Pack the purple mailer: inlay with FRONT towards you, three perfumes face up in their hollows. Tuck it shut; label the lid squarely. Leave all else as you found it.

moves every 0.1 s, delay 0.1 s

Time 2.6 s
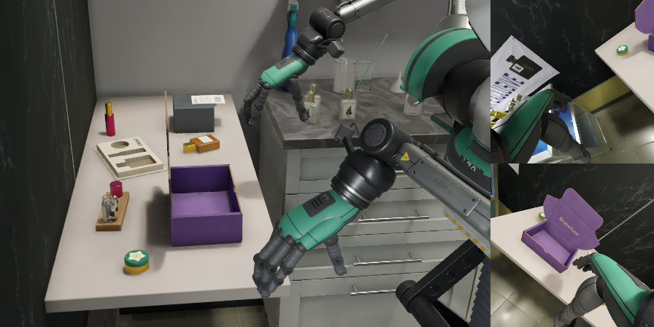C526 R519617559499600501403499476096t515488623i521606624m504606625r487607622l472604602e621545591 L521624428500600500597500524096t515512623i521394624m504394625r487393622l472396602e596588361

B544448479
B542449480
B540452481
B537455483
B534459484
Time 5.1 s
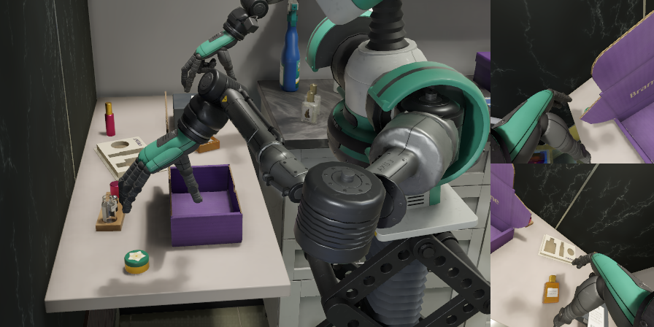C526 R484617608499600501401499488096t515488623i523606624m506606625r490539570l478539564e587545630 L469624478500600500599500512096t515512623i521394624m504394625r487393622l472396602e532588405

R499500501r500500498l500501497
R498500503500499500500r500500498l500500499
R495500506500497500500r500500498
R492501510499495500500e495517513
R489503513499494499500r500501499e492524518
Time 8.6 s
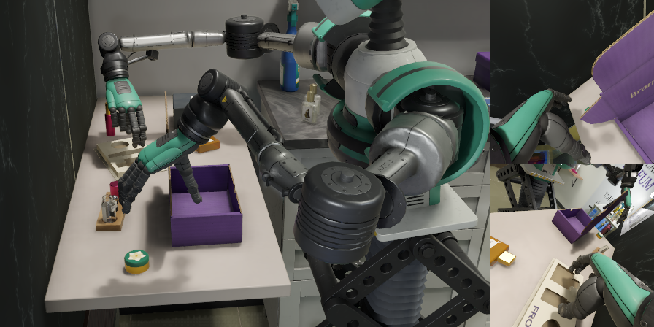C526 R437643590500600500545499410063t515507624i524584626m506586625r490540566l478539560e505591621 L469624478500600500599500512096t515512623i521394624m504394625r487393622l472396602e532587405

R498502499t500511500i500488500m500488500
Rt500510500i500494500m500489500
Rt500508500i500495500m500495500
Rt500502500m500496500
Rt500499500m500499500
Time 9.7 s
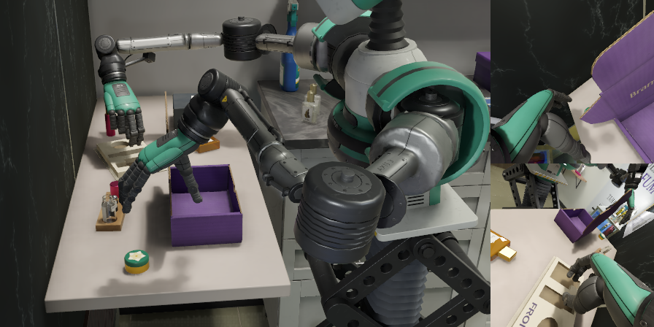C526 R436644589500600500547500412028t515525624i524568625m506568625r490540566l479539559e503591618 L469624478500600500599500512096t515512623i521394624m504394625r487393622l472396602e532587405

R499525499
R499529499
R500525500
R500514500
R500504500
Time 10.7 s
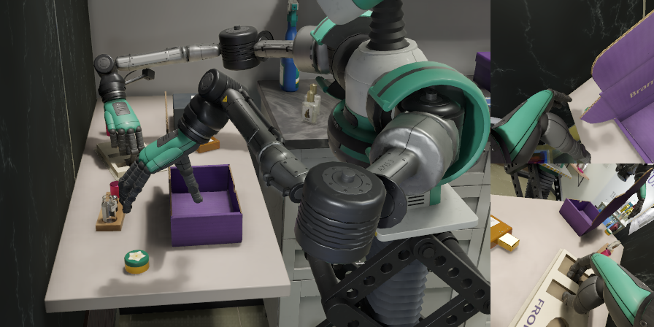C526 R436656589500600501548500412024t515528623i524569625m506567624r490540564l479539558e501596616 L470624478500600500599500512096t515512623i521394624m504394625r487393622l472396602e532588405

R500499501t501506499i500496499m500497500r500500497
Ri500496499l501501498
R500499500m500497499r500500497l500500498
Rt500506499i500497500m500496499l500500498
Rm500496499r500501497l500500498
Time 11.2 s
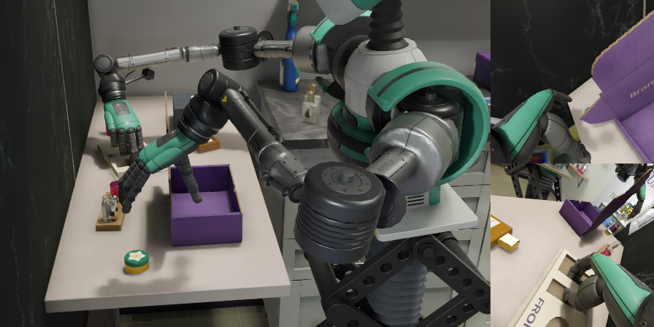C526 R436656589500600500548500412017t516533623i523565624m506564624r490540560l479540554e501596616 L469624478500600500599500512096t515512623i521394624m504394625r487393622l472396602e532588405

Rl500501498
Rt500507498i500496499m500495499
Rr500501499
Rt500508498l500501499
Rr500501499
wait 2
R500492500m500495498r499502499e501493502
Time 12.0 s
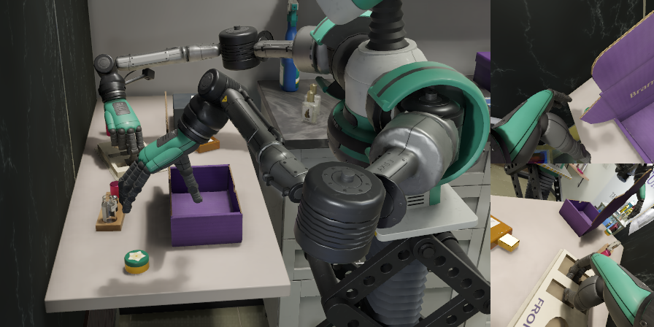C526 R436655589500600500548500412016t516533623i524564625m506563625r490542556l478542551e501596616 L469624478500600500599500512096t515512623i521394624m504394625r487393622l472396602e532587405

R502481500
R507466499500501500500
R514454499500502500500
R520447499500502500500
R524446498500502500500e520481523
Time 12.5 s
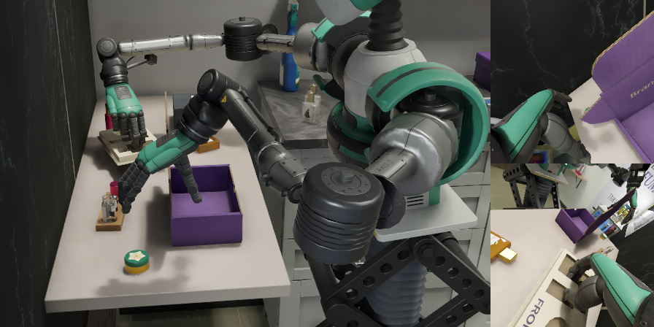C526 R439643589500600501547500412016t516533623i524564625m507563625r490543555l478542551e505590621 L469624478500600500599500512096t515512623i521394624m504394625r487393622l472396602e532588405

R525447497500503500500e521481521
R527447496500503499500
R530449495499504499500
R532451494499504499500
R537455492500504499500
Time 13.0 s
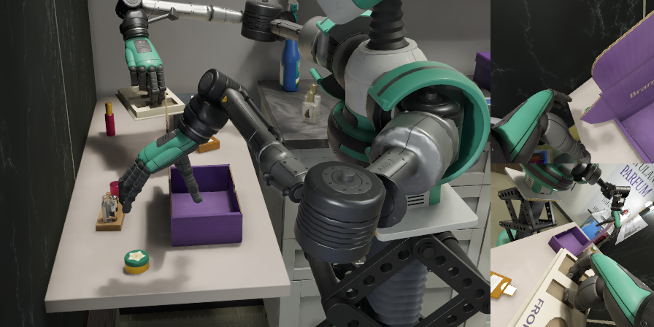C526 R453615587500600501542501409016t516532623i524564625m507563625r490543555l478542551e516582632 L469624478500600500599500512096t515512623i521394624m504394625r487393622l472396602e532587405

R541460488500505499500
R545471481500506499500
R546484474500507500500
R543501467500507500500
R538515461499506499500
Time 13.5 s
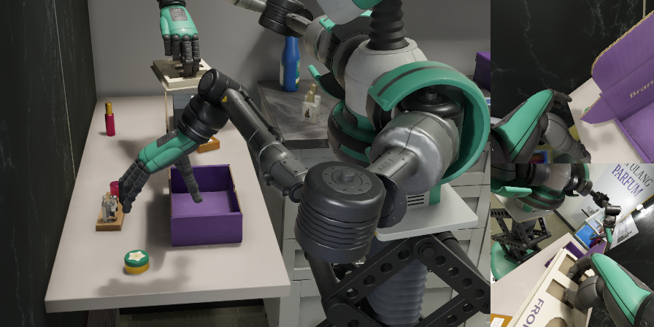C526 R475598578500600501533501405016t516532623i524564625m507563625r490543555l478542551e528580640 L469624478500600500599500512096t515512623i521394624m504394625r487393622l472396602e532587405

R530525457499506499500e507502505
R522530455499506499500e500501500
R516533454499505499500e490501495
R512534452499504499500
R507534451499504500500
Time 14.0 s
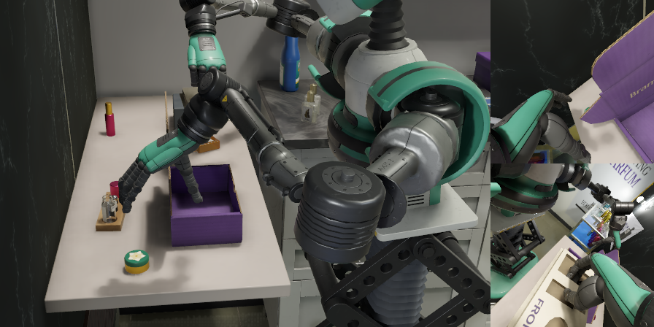C526 R489610556501600501522501403016t516532623i524564625m507563625r490543555l478542551e531581641 L469624478500600500599500512096t515512623i521394624m504394625r487393622l472396602e532587405

R504534450499504501500t501509497i499497500m499494498
R501532449499504501500
R500530451499503500500e465502473
R499524461499502500500
R499516473499502501500
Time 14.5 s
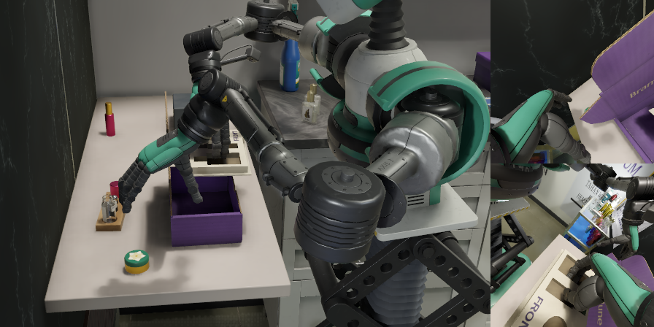C526 R491627530501600501516501401016t516533623i523564625m506563625r490543555l478542551e514583631 L469624478500600500599500512096t515512623i521394624m504394625r487393622l472396602e532587405

R499509484
R499505492
hold
hold
R500500499
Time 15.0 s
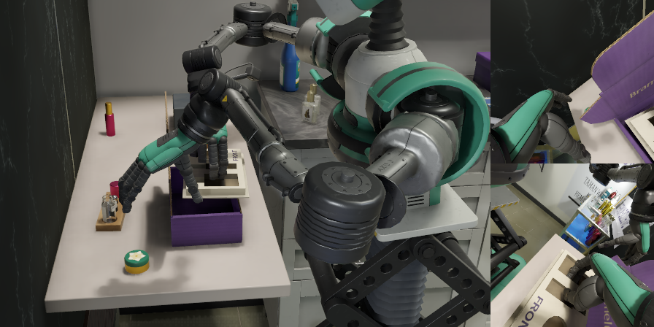C526 R490632522500600500514500401016t516533623i523564625m506563625r490543555l478542551e508584625 L469624478500600500599500512096t515512623i521394624m504394625r487393622l472396602e532588405

hold
hold
hold
R494502498496498499500
R487504496493497499500t499509498m500495498
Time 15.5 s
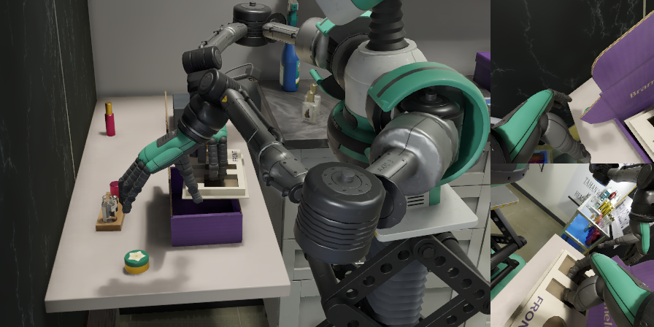C526 R490632522500600500514500401016t516533623i523564625m506563625r490543555l478542551e508584625 L469624478500600500599500512096t515512623i521394624m504394625r487393622l472396602e532588405

R484507496492496499500
R486510497493496499500
R491512500495497499500
R497512502498499500500
R499512504
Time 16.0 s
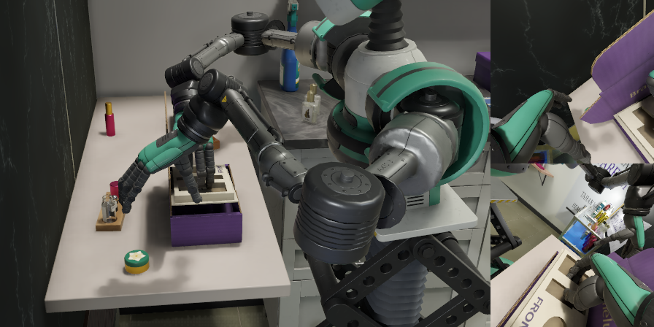C526 R483637520503599488520488403016t516533624i523564625m506563625r490543555l478542551e508589625 L469624478500600500599500512096t515512623i521394624m504394625r487393622l472396602e532588405

R501513504502500501500
R501515502503500501500e498499497
R501518499504500500500
R501520497505500501500
R502522497506500501500
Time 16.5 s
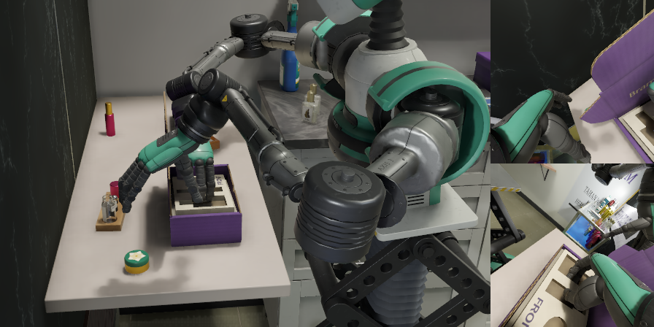C526 R484646521502600493520492402016t516532624i523564625m506563625r490543555l478542551e508591624 L469624478500600500599500512096t515512623i521394624m504394625r487393622l472396602e532587405

R501521498505500501500
R501518499
R501512499
R501507500
hold
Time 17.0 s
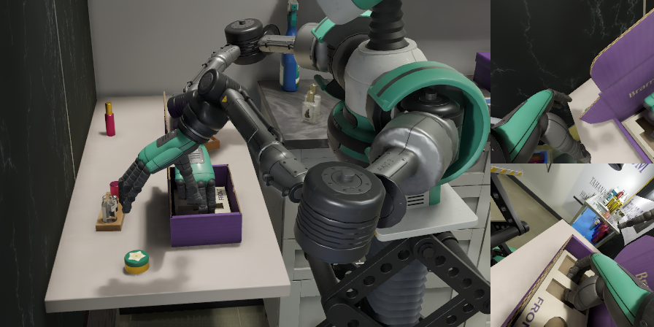C526 R484655521501600498520498402016t516533624i523564625m506563625r490543555l478542551e505593621 L469624478500600500599500512096t515512623i521394624m504394625r487393622l472396602e532587405

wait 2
R500500500t500505499i500498500m500497499
R500499500t500501500i500500501m500499500
Rt500499500i500501500m500501500
Rt500498500i500502500m500502500
Rt500498500i500502500m500502500
Rt500497500i500503500m500503500
hold
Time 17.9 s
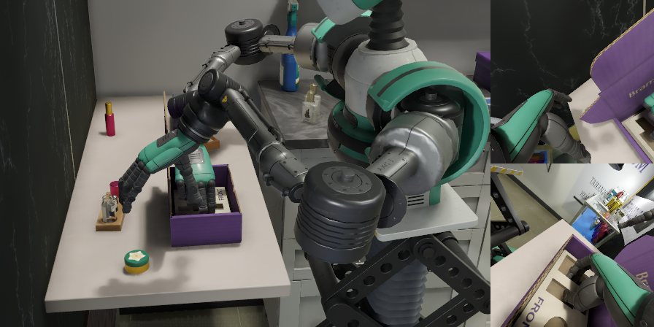C526 R484655521501600498520498402021t516530624i523567626m506565625r490543555l478542551e505593621 L469624478500600500599500512096t515512623i521394624m504394625r487393622l472396602e532587405

hold
R500494500t500498500r500499501l500499501
R500487500t500498500m500501500r500499502
R501479500t500497500r500498506l501498505e500489502
R503472501r500499504l501499504
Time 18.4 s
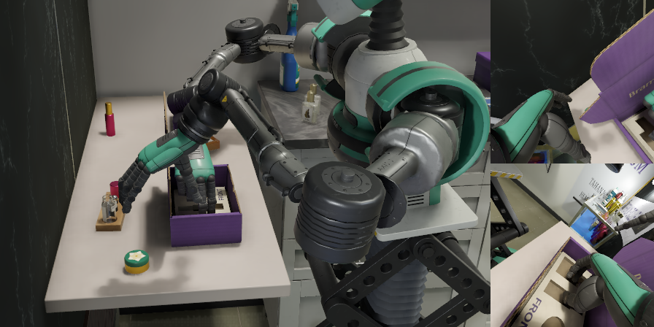C526 R484651521501600498520498402026t515527624i523569626m506568625r490542557l478541552e505593621 L469624478500600500599500512096t515512623i521394624m504394625r487393622l472396602e532587405

R504467501m500501500r500499507l501499506
R504465501r500499505
R503473500r500498503l500499504
R502482500r500500502
R502492500r500500501
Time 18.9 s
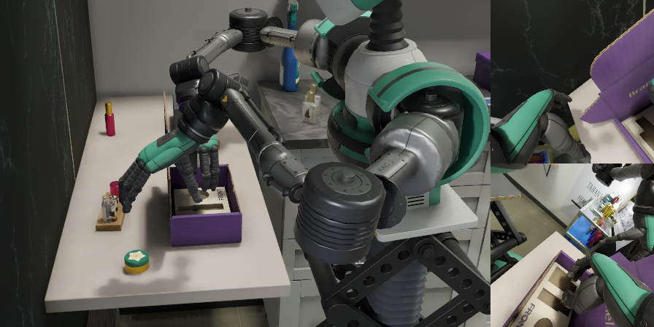C526 R486636521501600498520498402029t515525624i523569626m506569625r490540565l478539559e506587623 L470624478500600500599500512096t515512623i521394624m504394625r487393622l472396602e532588405

hold
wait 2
R500498500 L500498500
R500493500e501503499 L501492500e501502502
R500486500e503503498 L501485500e502501503
R501480500e504498497 L501479500500500501500e503495504
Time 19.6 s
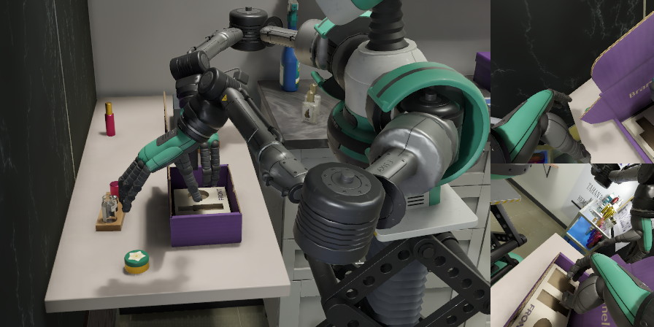C526 R486634521501600498520498402029t515525624i523569626m506569625r490540566l478539560e507587623 L469623478500600500599500512096t515512623i521394624m504394625r487393622l472396602e532588405

R501476500e504496497 L501476501e502492505
R500473500e504494496 L501473501e501490506
R500476500e504490497 L500477500e502488505
R500480500e504489497 L500480499e503488504
R500481500e504489497 L500480500e503487504
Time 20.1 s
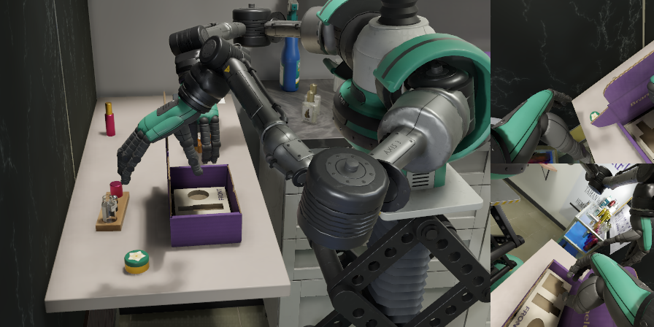C526 R486621521501600498520498402029t515525624i523569626m506569625r490540566l478539560e509584621 L470610478499600500599501512096t515512623i521394624m504394625r487393622l472396602e533584408

R500479500e504487497 L500479501e503485504
R501479500e504486497 L500480500e503485504
R500480500e504486497 L500480500e503485503
R500481500e504487497 L500481500e503485504
R500478500e503486496 L500478500e502485504
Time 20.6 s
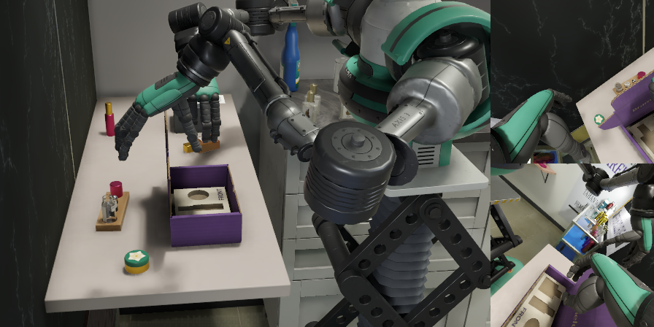C526 R486610521501600498520498402029t515525624i523569626m506569625r490540566l478539560e511577620 L470599478499600500599501512096t515512623i521394624m504394625r487393622l472396602e535576410

R500479500e503487497 L500480500e502486504
R500481500e503488496 L500481500e502488504
R500480500e503489496 L500480500e501489505
R500482500e503491495 L500482500e501491506
R500487500e504494495 L500488500500500499500e503493505
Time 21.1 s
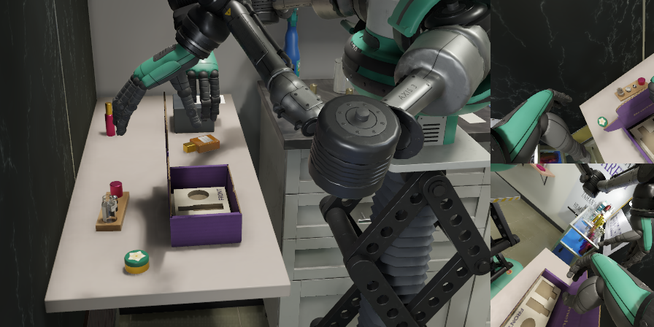C526 R486599521501600498520498402029t515525624i523569626m506569625r490540566l478539560e512570618 L470588478499600500599501512096t515512623i521394624m504394625r487393622l472396602e536569412

R500493500e504499496 L500493500e502499505
Re502503497 Le501503504
L500502500
hold
hold
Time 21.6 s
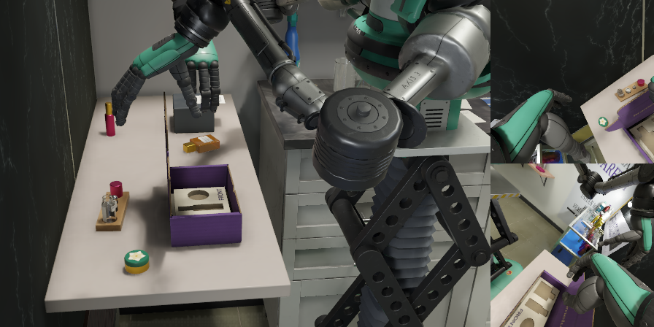C526 R486596521501600498520498402029t515525624i523569626m506569625r490540566l478539560e514570616 L470585478500600500599500512096t515512623i521394624m504394625r487393622l472396602e537568414

R500499503t500499500i500501499
R499502515500499500500t500493500i500507499m500506500
R497505529500497500500t500488500i500512500m500512500
R495509542500495500500t500484500i500516500m500516500
R494512549500495500500t500482500i500517500m500517500
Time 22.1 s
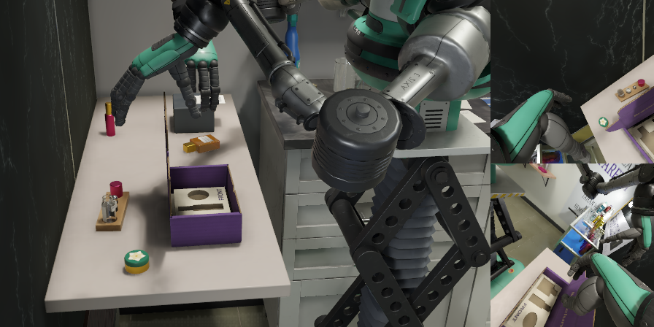C526 R485597527501600498522498403041t515519624i523575625m506575625r490540566l478539560e517569620 L469585478500600500599500512096t515512623i521394624m504394625r487393622l472396602e537568414

R494514552500495500500t500482500i500517500m500517500
R494516552500494500500t500482500i500514501m500518500
R494518551500494500500t500485499i500513499m500515500
R494519550500495500500i500509499
R494521549500495500500 L500499500
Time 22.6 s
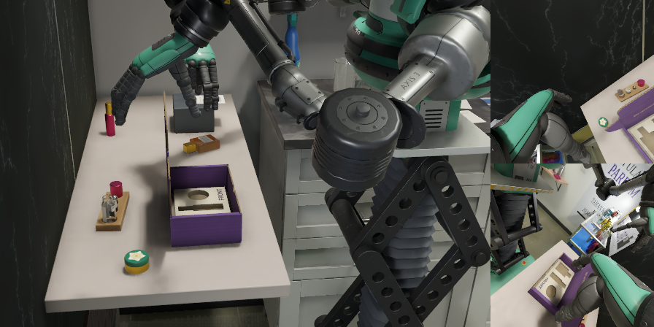C526 R483605554501600498532497405096t515491624i524601626m506602625r490540566l478539560e531566634 L469585478500600500599500512096t515512623i521394624m504394625r487393622l472396602e537568414

R494523549501495500500e515491512
R494524548501495500500i500501500e512492509
R494525547500495500500e510494507
R494527546500495500500
R495529547501495500500
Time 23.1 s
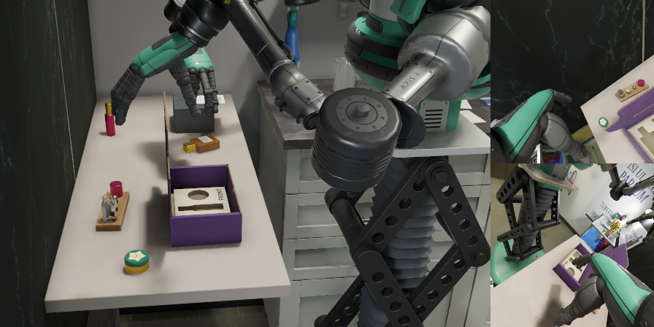C526 R480617580501600497541497409096t515488623i524606624m506606625r490540566l478539560e539562640 L469585478500600500599500512096t515512623i521394624m504394625r487393622l472396602e536568414

R495529545500495500500
R495530544500495500500
R494531543500495500500
R495531541501496500500
R496524532501497500500
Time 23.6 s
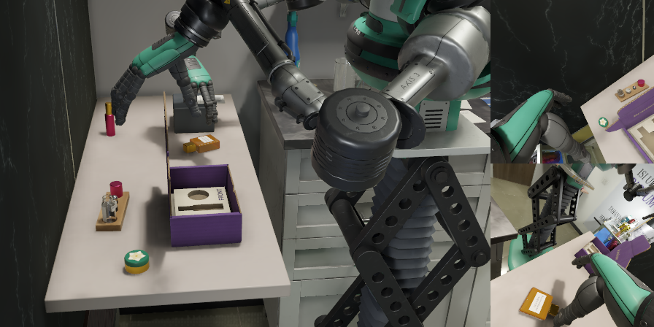C526 R477633604502600496549496413096t515488623i524606624m506606625r490540566l478539560e539565639 L469585478500600500599500512096t515512623i521394624m504394625r487393622l472396602e536568414

R498516522501497501500
R498509512
R499505506
hold
R500500500
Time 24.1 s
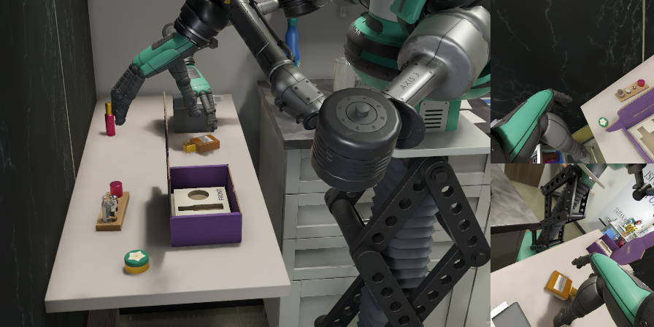C526 R476642615501600497552497415096t515488623i524606624m506606625r490540566l478539560e537569637 L469585478500600500599500512096t515512623i521394624m504394625r487393622l472396602e536568414

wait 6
R501499500
hold
hold
hold
R497514502500498499500
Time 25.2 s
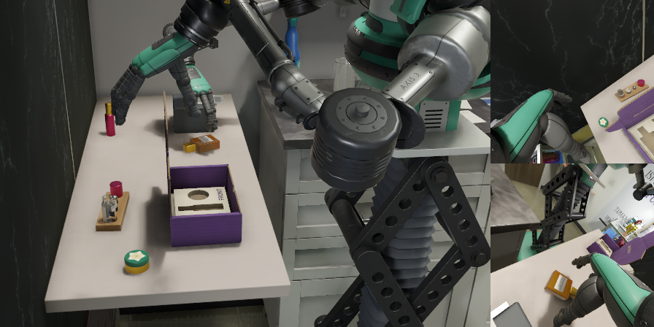C526 R476642615501600498552497415096t515488623i524606624m506606625r490540566l478539560e538569637 L469585478500600500599500512096t515512623i521394624m504394625r487393622l472396602e536568414

R495528504499496499500
R496532503
R498527501
R500516500
hold
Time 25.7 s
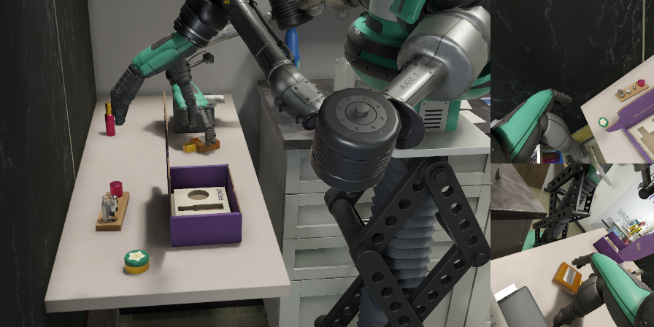C526 R475654616503600496555495417096t515488623i524606624m506606625r490540566l478539560e533575631 L469585478500600500599500512096t515512623i521394624m504394625r487393622l472396602e536568414

hold
hold
Rt501505501i498502499m498494500
Rt502511503i498503499m498492501
Rt502518504m498492501
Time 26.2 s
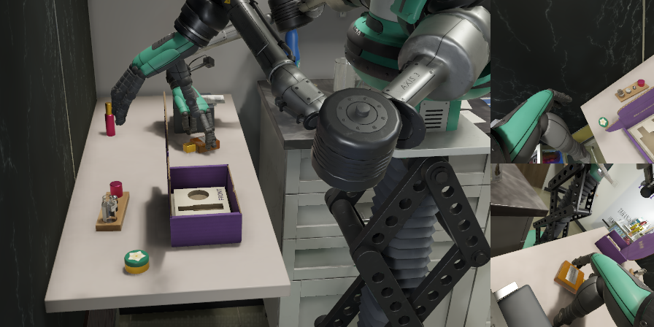C526 R475655616502600497555496417096t515489623i523606624m506605625r490540566l478539560e532576631 L469585478500600500599500512096t515512623i521394624m504394625r487393622l472396602e536568414

Rt501518503i500503499m499497500
Rt501519501m500497499
Rt502519500m500495499
Rt502519499
Rt503519497
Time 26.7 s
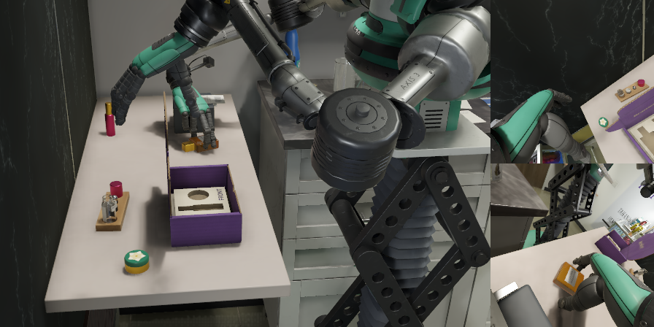C526 R475655616502600497555496417071t518516627i522609623m504596625r490540566l478539560e532576631 L469585478500600500599500512096t515512623i521394624m504394625r487393622l472396602e536568414

Rt503518496
Rt502517495
Rt501517495
Rt499517494m501494501
Rt498517493m501493500
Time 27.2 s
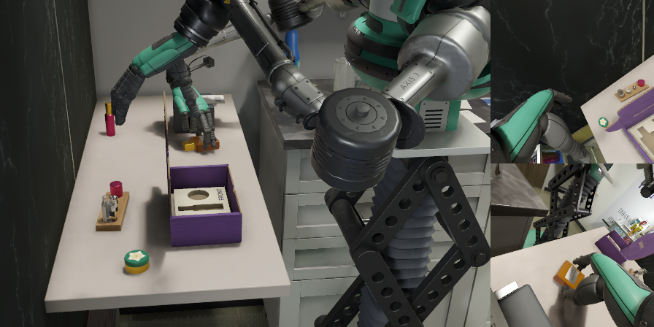C526 R475655616502600497555496417051t522537624i522609623m503599625r490540566l478539560e532576631 L469585478500600500599500512096t515512623i521394624m504394625r487393622l472396602e536568414

Rt498517492m502492500
Rt498517492
Rt499516492i500501499m501492500
hold
hold
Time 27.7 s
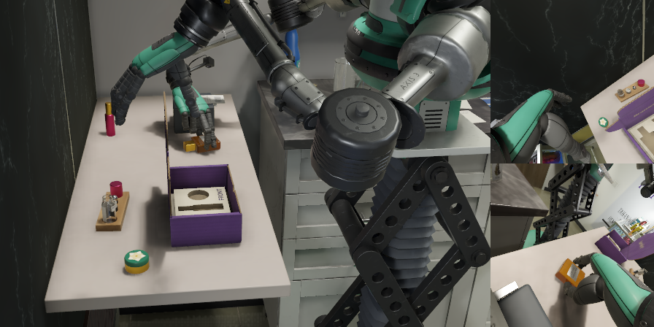C526 R475655616502600497555496417048t521544621i522610622m504604624r490540566l478539560e532576631 L469585478500600500599500512096t515512623i521394624m504394625r487393622l472396602e536568414

Ri500496501
hold
hold
hold
R500492500
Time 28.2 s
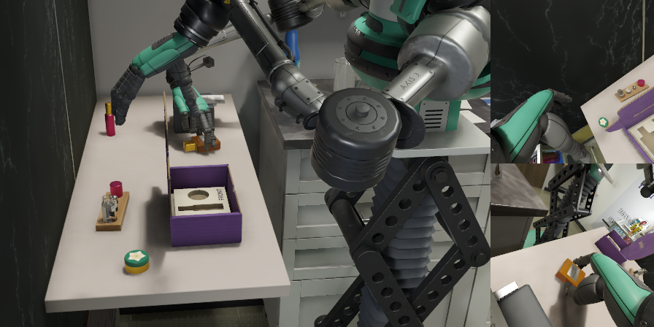C526 R475655616502600497555496417048t521544621i522610623m503604624r490540566l478539560e532576631 L469585478500600500599500512096t515512623i521394624m504394625r487393622l472396602e536568414

R500483497
R502474484500502500500
R505470468500504500500e510485514
R507470457500505500500e510485513
R508473451500506500500e508489509
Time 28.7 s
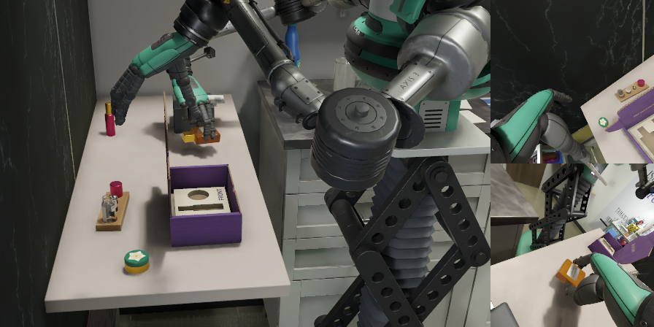C526 R476646610502600497553497415048t521544621i522609623m503604624r490540566l478539560e536571635 L469585478500600500599500512096t515512623i521394624m504394625r487393622l472396602e536568414

R508476448499507500500e505493506
R507477447499508500500
R508480447499508499500
R508483445499507499500
R508486444499507500500
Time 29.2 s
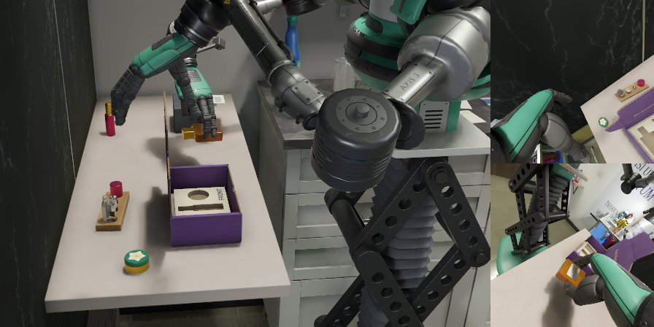C526 R479633583502600497541497409048t521544621i522609623m503604624r490540566l478539560e538568638 L469585478500600500599500512096t515512623i521394624m504394625r487393622l472396602e536568414

R508488444499507500500
R509491444499508500500
R509495444499508500500
R508498444499507500500e484512483
R508501444500507500500
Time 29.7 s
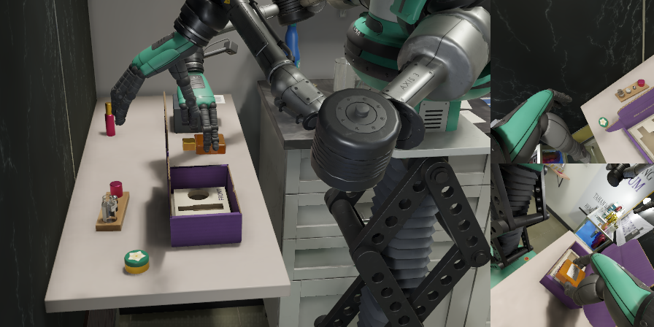C526 R483628553501600497529496404048t521544621i522609623m503604624r490540566l478539560e533573633 L469585478500600500599500512096t515512623i521394624m504394625r487393622l472396602e536568414

R508504444500508500500
R508508445499508500500
R506515454499506501500
R504520466499505501500
R501520482
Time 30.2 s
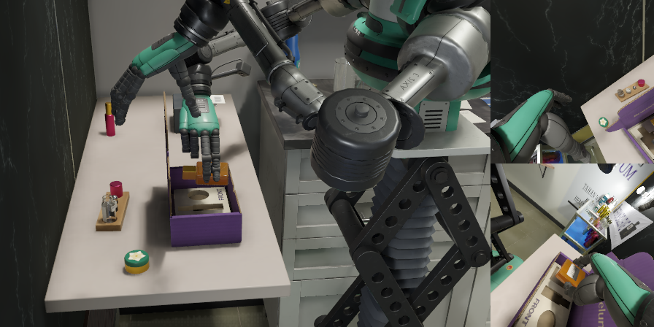C526 R486632524501600497516496401048t521544621i522609623m503604624r490540566l478539560e524582619 L469585478500600500599500512096t515512623i521394624m504394625r487393622l472396602e536568414

R498515496500501500500
R498509502
R499505502
hold
hold
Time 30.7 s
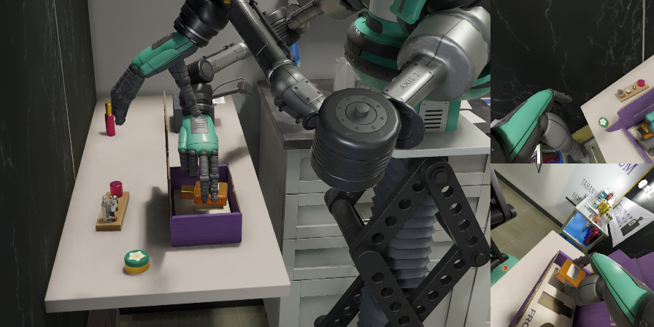C526 R486639520501600497514496401048t521544621i522609623m503604624r490540566l478539560e523586616 L469585478500600500599500512096t515512623i521394624m504394625r487393622l472396602e536568414

hold
hold
hold
R499504500499497504500
R499509499498494507500
R499515499498494509500
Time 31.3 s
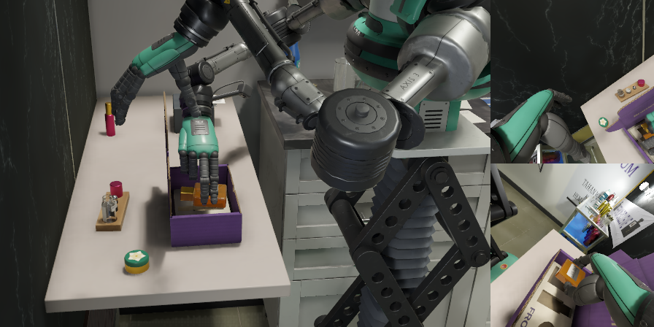C526 R485640520497600496517496401048t521544621i522609623m503604624r490540566l478539560e524586616 L469585478500600500599500512096t515512623i521394624m504394625r487393622l472396602e536568414

R499519498498496508500
R500519498499498505500
R501517498
R502512499
R503508500
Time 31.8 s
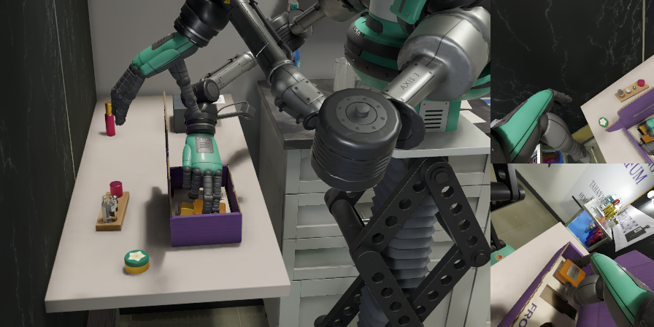C526 R485650519489599494522496403048t521544621i522609623m503604624r490540566l478539560e526589615 L469585478500600500599500512096t515512623i521394624m504394625r487393622l472396602e536568414

R501505500501500495500
R500505500502500491500
R499505499502500490500
R499506500501500492500
R499505500501500496500
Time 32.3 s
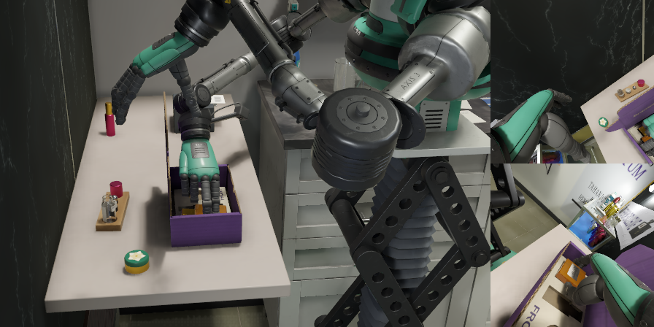C526 R485651518500600495522495403048t520544621i522610623m503604624r490540566l478539560e524590612 L470584478500600499599500512096t515512623i521394624m504394625r487393622l472396602e536568414

R500505500
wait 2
R500502500
R500500500
R500500500
hold
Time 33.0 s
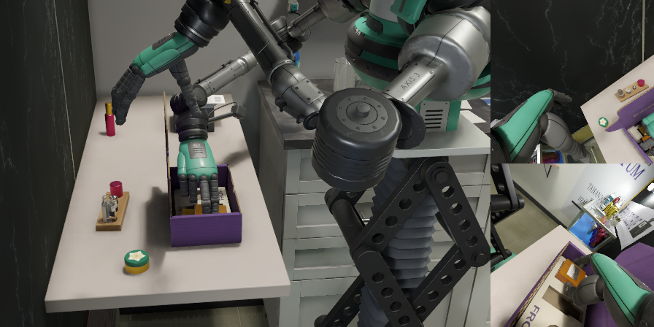C526 R485651518502600495522494403048t520544621i522609623m503604624r490540566l478539560e524590611 L470585478500600500599500512096t515512623i521394624m504394625r487393622l472396602e536568414

hold
R500500500t497490501i500501500m500502500
Rt497489502m500504500
Rt498488502i500501500
Rt498490501i500499500m500504499
Rt499498500
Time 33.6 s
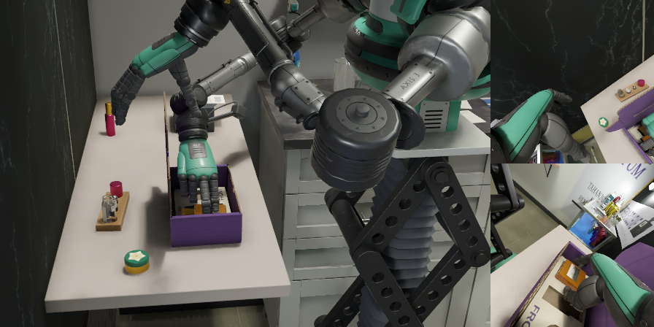C526 R485651519502600495521495402059t518534623i522610623m503606624r490540566l478539560e524590611 L469585478500600500599500512096t515512623i521394624m504394625r487393622l472396602e536568414

Rt500502499i500497501
Ri500497501m500500499
Rt500503500i500497501m500498500
Ri500497501m500497500
Rt500501500i500497501m499497501
